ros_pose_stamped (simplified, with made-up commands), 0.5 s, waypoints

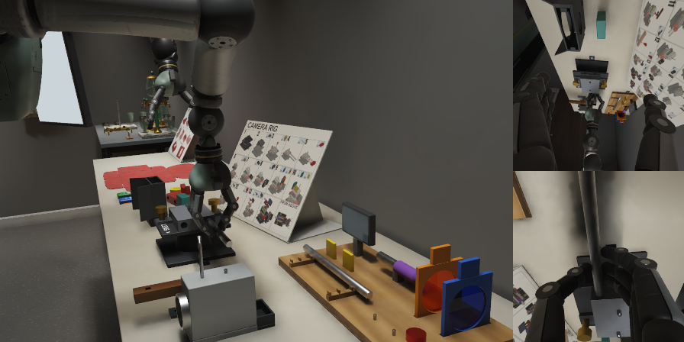R 447 -20 72, 0 1 -100, -100 1 0, 13, tips 0 -18 145, 23 12 147, 0 12 147, -23 13 147. L 452 355 278, -1 -48 -88, 100 0 -1, 126, tips 0 76 145, 23 -74 147, 0 -74 147, -23 -74 147. Base. Camera 207 -990 406, 33 92 -21, 94 -35 -5
right_pose: {position: {x: 0.4473, y: -0.0202, z: 0.0724}, orientation: {x: -0.705, y: 0.710, z: 0.002, w: 0.005}}
right_gripper: {position: 0.0129}
right_thumb: {thumb_x: 0.0000, thumb_y: -0.0182, thumb_z: 0.1446}
right_index: {index_x: 0.0230, index_y: 0.0122, index_z: 0.1470}
right_middle: {middle_x: 0.0000, middle_y: 0.0124, middle_z: 0.1469}
right_ring: {ring_x: -0.0230, ring_y: 0.0127, ring_z: 0.1471}
left_pose: {position: {x: 0.4520, y: 0.3546, z: 0.2778}, orientation: {x: 0.685, y: 0.686, z: -0.177, w: 0.172}}
left_gripper: {position: 0.1261}
left_thumb: {thumb_x: 0.0000, thumb_y: 0.0757, thumb_z: 0.1449}
left_index: {index_x: 0.0230, index_y: -0.0741, index_z: 0.1465}
left_middle: {middle_x: 0.0000, middle_y: -0.0741, middle_z: 0.1465}
left_ring: {ring_x: -0.0230, ring_y: -0.0741, ring_z: 0.1465}
base: {forward: 0.0000, left: 0.0000, turn_left: 0.000}

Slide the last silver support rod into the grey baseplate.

right_pose: {position: {x: 0.4485, y: -0.0228, z: 0.0904}, orientation: {x: -0.705, y: 0.709, z: 0.002, w: 0.004}}
right_gripper: {position: 0.0444}
right_thumb: {thumb_x: 0.0000, thumb_y: -0.0347, thumb_z: 0.1451}
right_index: {index_x: 0.0230, index_y: 0.0301, index_z: 0.1469}
right_middle: {middle_x: 0.0000, middle_y: 0.0303, middle_z: 0.1468}
right_ring: {ring_x: -0.0230, ring_y: 0.0302, ring_z: 0.1470}
left_pose: {position: {x: 0.4520, y: 0.3541, z: 0.2786}, orientation: {x: 0.685, y: 0.686, z: -0.176, w: 0.171}}
base: {forward: -0.0001, left: -0.0007, turn_left: -0.001}
